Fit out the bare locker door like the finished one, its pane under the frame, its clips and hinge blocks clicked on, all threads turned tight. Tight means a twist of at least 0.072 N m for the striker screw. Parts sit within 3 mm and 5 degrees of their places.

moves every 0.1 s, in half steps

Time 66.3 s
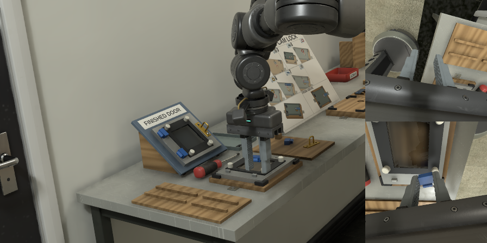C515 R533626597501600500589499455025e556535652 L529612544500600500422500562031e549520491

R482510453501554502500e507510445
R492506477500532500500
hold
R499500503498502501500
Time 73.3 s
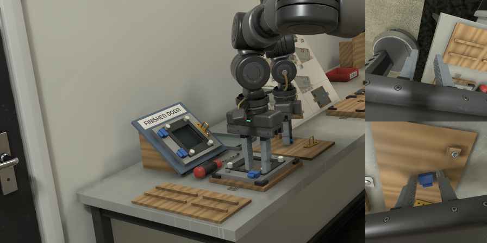C515 R563637662500600500531500595038e569533712 L529612545500600500422500562031e549520491

hold
hold
R500500500502500499462
hold
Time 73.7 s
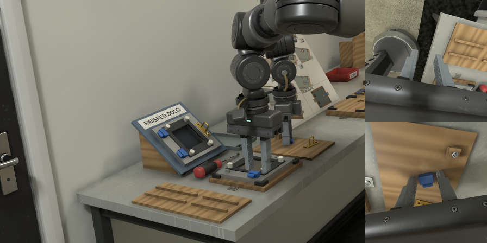C515 R563638662500600500531500595034e569534712 L529612545500600500422500562031e549520491

R500498500500500500500
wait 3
R500500500
hold
hold
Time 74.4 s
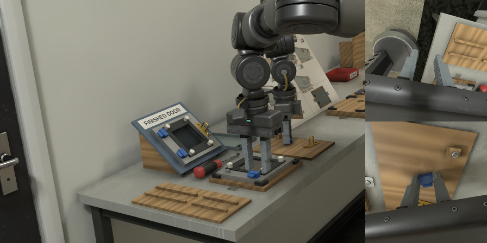C515 R563637662500600500531500595025e569534712 L529612545500600500422500562031e549520491

R500476500500504500500
R496452495500512500500
R481450475500534500500
R464462456500554500500
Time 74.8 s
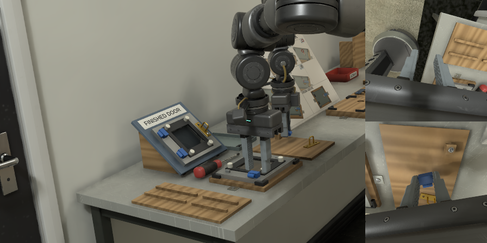C515 R562630660500600500542500591025e570528711 L529612545500600500422500562031e549520491

R449474441500564500500
R440482430500568500500
R438488424500568500500
R434490421500566500500e468500418
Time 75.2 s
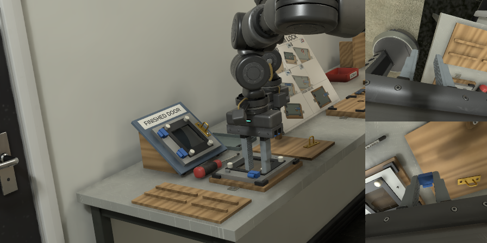C515 R550626646500600500580500561025e564527698 L529612545500600500422500562031e549520491

R434492421500564500500
R432494420500566500500
R432498422499566503500
R432500422499564503500
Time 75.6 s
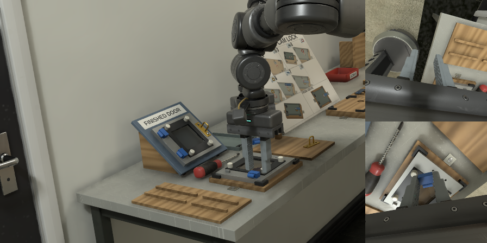C515 R535625629501600500599499516025e558529680 L529612545500600500422500562031e549520491

R435500423501564502500
R435502423500568500500
R438504426501568502500
R443506433501566502500
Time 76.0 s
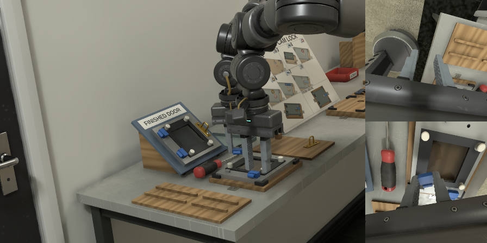C515 R522625613501600500595499468025e555535660 L529612545500600500422500562031e549520491

R457508451499558503500
R472510470499546503500
R486506488501526502500
R495502498500510500500
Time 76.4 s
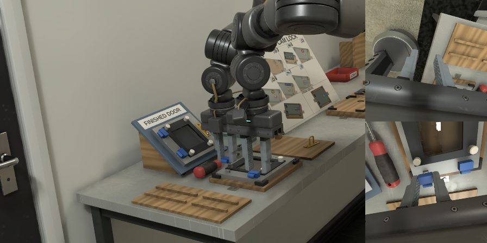C515 R515627605500600500579500438025e555541648 L529612545500600500422500562031e549520491

hold
hold
R500508500
R500516500
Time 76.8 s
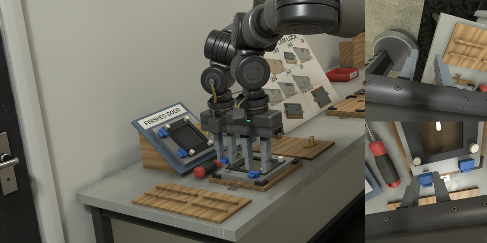C515 R515627606500600500578500438025e555541648 L529612545500600500422500562031e549520491

R502520499
R500516500e499504503
R500514500
R500510500
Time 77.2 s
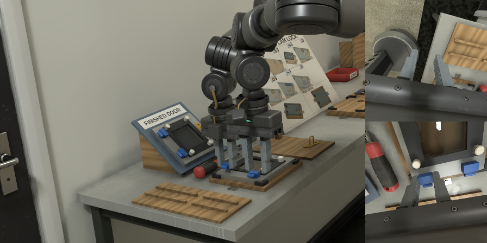C515 R515631606500600500578500438025e555543648 L529612545500600500422500562031e549520491

R500512500
R500512500
R501516502
R501516502
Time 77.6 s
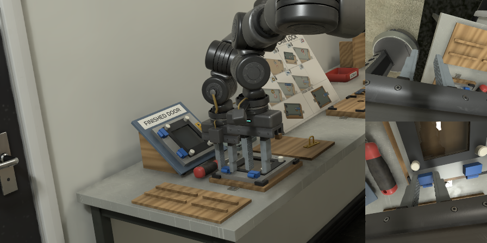C515 R515633605500600500578500438025e555544647 L529612545500600500422500562031e549520491

R501520502
R501526502
hold
hold
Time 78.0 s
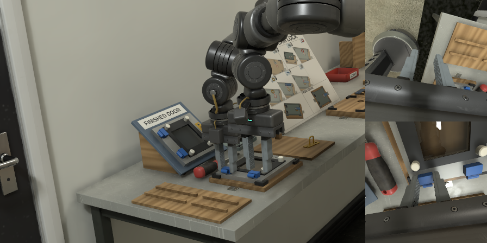C515 R515634605500600500578500438025e555545647 L529612545500600500422500562031e549520491

R501514502
R501506502
R501498502
R501492502
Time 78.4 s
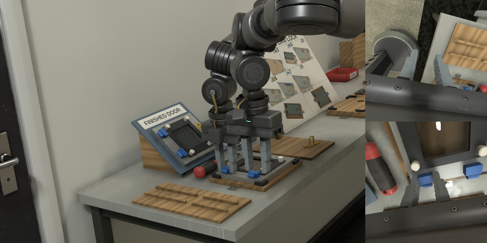C515 R515633605500600500578500438025e555545648 L529612545500600500422500562031e549521491

hold
hold
R502496499
hold
R500498500500500500510
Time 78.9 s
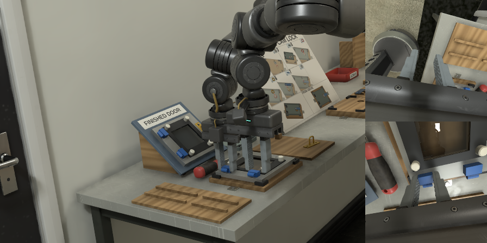C515 R515633605500600500578500438025e555544648 L529612545500600500422500562031e549520491

R501500502500502500507
R503504501
hold
hold
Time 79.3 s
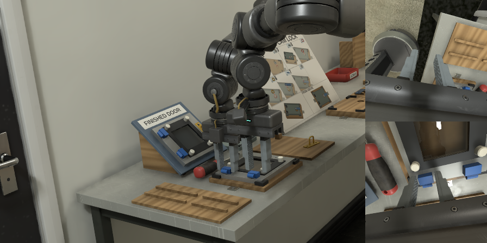C515 R515633605499600500578500437032e555545648 L529612545500600500422500562031e549520491

hold
hold
hold
R500488500
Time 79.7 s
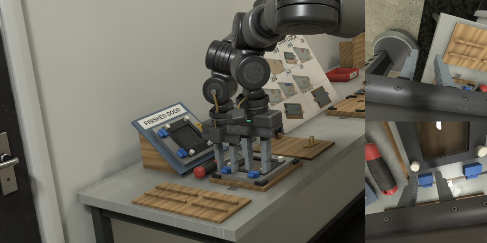C515 R515633605500600500578500437032e555545648 L529612545500600500422500562031e549520491

R501478502500494500500
R510476509500474500500
R522480517500450500488
R535486526500434500500e500462546
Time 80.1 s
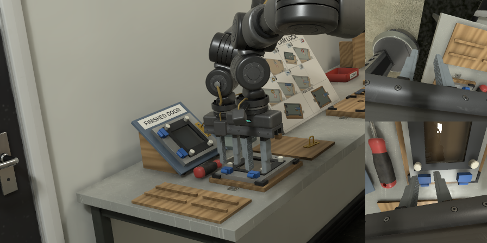C515 R518629608499600500591500459021e555540652 L529612544500600500422500562031e549520491

R548488536500426500500
R557490543499424498500
R563492545501424497500
R563494547502426499500
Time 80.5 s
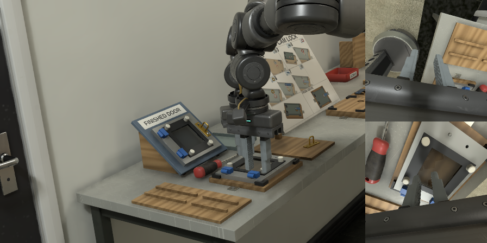C515 R530627617500600500599500513020e556532665 L529612545500600500422500562031e549520491

R566496548500426500500
R567496550500426500500e513466557
R569498551499426498500
R569498551499426498500
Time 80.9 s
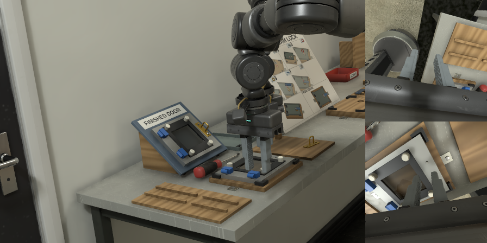C515 R546626629500600500573501568020e559525680 L529612545500600500422500562031e549520491

R569500551500424500500
R569500549502424499500
R569500551502424499500e516482539
R567500550501426497500e517484541
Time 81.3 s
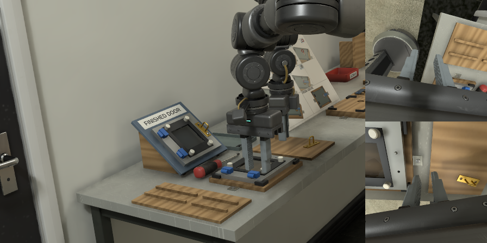C515 R559626638499600500532500595020e561522687 L529612545500600500422500562031e549520491

R566502548499424498500e517490541
R565504546500424500500e515498539
R561504546500426500500e514502538
R557506543502424499500
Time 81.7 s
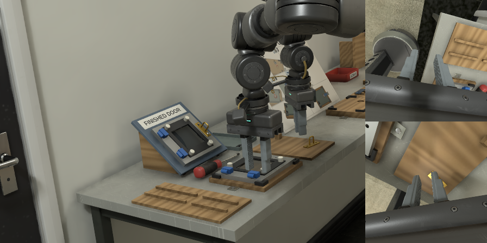C515 R572627648500600500478500597020e565521696 L529612545500600500422500562031e549520491

R551506537500426500500
R538508527500434500500
R525508518502446499500
R512506508501468497500
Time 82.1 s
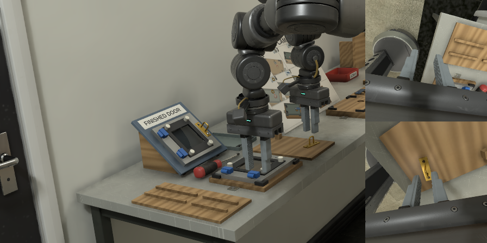C515 R580629653500600500438500578020e566524701 L529612545500600500422500562031e549520491

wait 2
R500500500500500500500
hold
R500502500
R500514500
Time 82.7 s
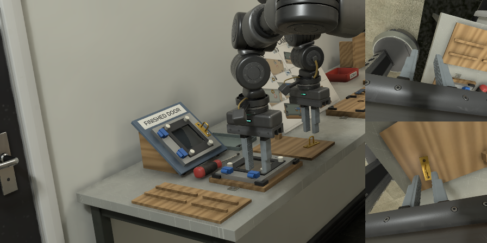C515 R580629653500600500436500577020e566525702 L529612545500600500422500562031e549520491

R498526501
R498530501
R498526501e492520497
R500518500
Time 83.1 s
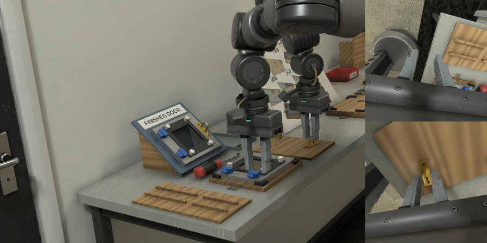C515 R579634654501600500436500577020e564530702 L529612545500600500422500562031e549520491

R502510499
R502506499
R500504500
hold
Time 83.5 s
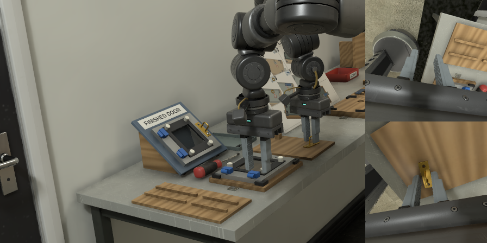C515 R579636653500600500436500577020e564532701 L529612545500600500422500562031e549520491

R500500500500498500500
R500500500500498500480
hold
hold
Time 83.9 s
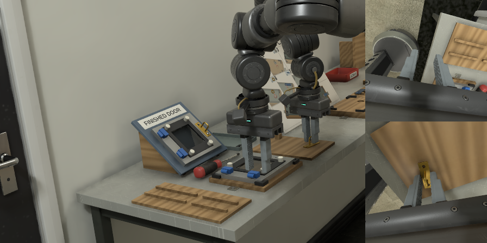C515 R579636653500600500435500576009e564532701 L529612545500600500422500562031e549520491

hold
hold
hold
R493472494500518500500
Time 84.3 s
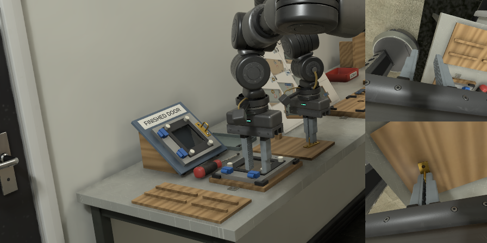C515 R579636653501600500437500577003e564532701 L529612545500600500422500562031e549520491

R481446486500536500500
R462444471500552500500
R445456458500564500500
R434470447500568500500e494466455
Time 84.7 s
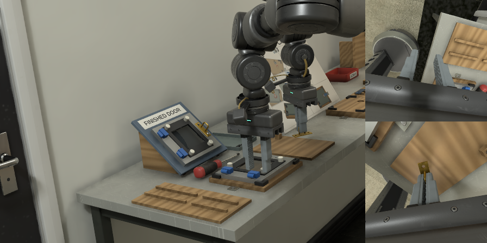C515 R570625647500600500473500596003e565522698 L529612545500600500422500562031e549520491

R429480445500570500500
R426486444501572502500
R427492446501570502500
R432498448500570500500
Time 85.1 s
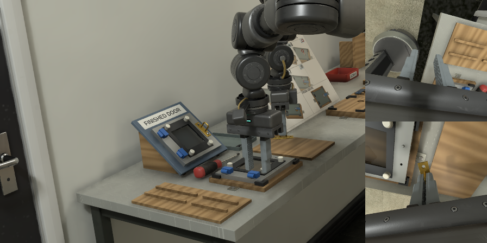C515 R555623635500600500524499597003e562520687 L529612545500600500422500562031e549520491

R439504452498568501500
R450508465499560503500
R466512475501550502500e489514474
R484508487500530500500
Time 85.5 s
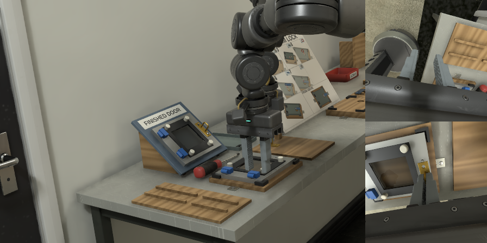C515 R545624628500600500561500579003e559524680 L529612545500600500422500562031e549520491

hold
hold
hold
R500510500
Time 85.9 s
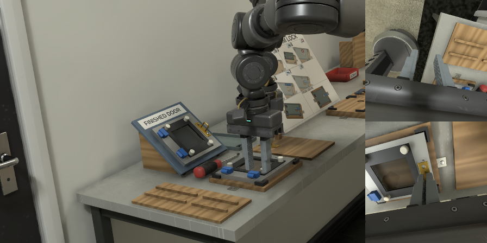C515 R545625628500600500562500578003e559524679 L529612545500600500422500562031e549520491

R498522501
R498526501
R498520501
R500516500
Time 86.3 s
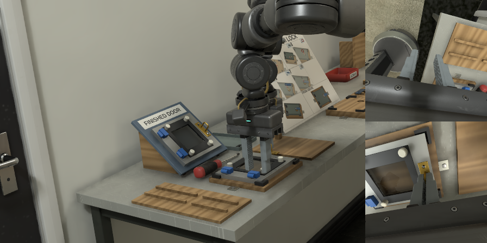C515 R545630628501600500562500578003e558528678 L529612545500600500422500562031e549520491

R502514499
R500512500
R500510500
hold
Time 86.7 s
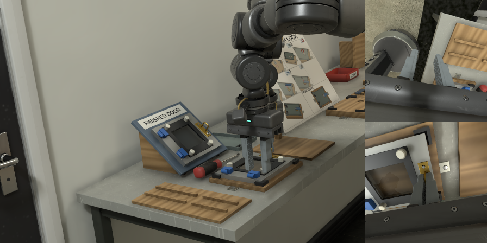C515 R545632627500600500562500578003e557530678 L529612545500600500422500562031e549520491

hold
hold
R501500502500500500512
hold
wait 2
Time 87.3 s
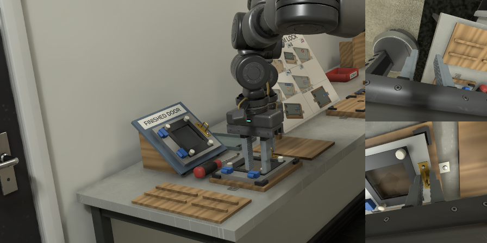C515 R545632628500600500562500578015e557530678 L529612545500600500422500562031e549520491

hold
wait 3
R500464500
R502434504
R511438530
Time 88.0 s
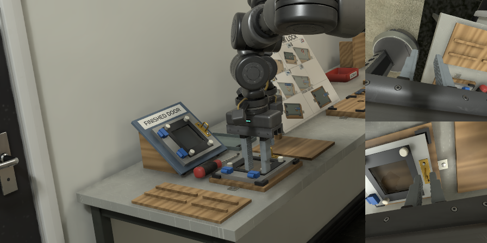C515 R545625628500600500562500578015e559525680 L529612545500600500422500562031e549520491

R522466562e525466559
R526488591e531478583
R529500605500500500500
R532508610
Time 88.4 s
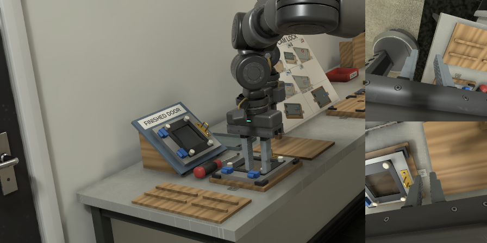C515 R550621645500600500562500578015e565520696 L529612545500600500422500562031e549520491

R533512608
R532516606e550508592
R531520604
R527524589
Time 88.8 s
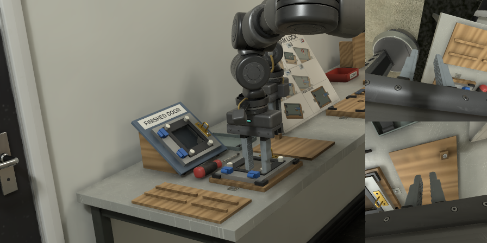C515 R557624668500600500562500578015e575522716 L529612545500600500422500562031e549520491

R521526565
R510518535
R502506510
hold
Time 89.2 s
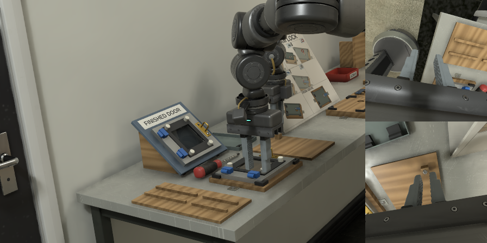C515 R559628677500600500562500578015e580526724 L529612545500600500422500562031e549520491

hold
R500510500
R498522501e493528503
R498528501e493534505
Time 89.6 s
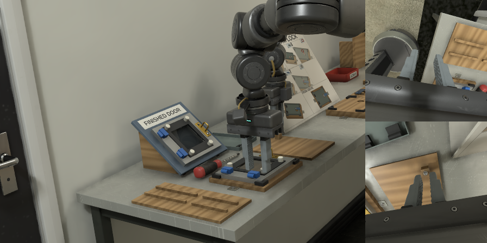C515 R559630677500600500562500578015e579528724 L529612545500600500422500562031e549520491

R499524498e495530504
R500518500
R500510500
R500506500
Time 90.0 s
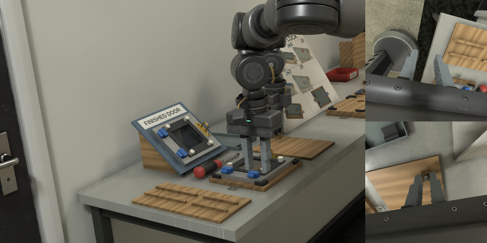C515 R559634677500600500562500578015e579533725 L529612545500600500422500562031e549520491

hold
R500502500
R502500499500500500485
R502500499
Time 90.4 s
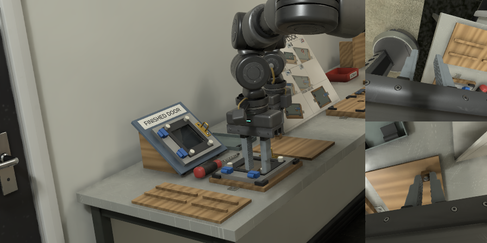C515 R559635677500600500562500578009e579533725 L529612545500600500422500562031e549520491

hold
hold
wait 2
R500478500
R498458496
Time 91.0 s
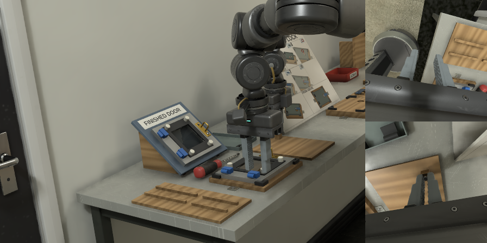C515 R559633677500600500562500578008e579532725 L529612545500600500422500562031e549520491

R496454476
R493462453
R487472427
R482482410
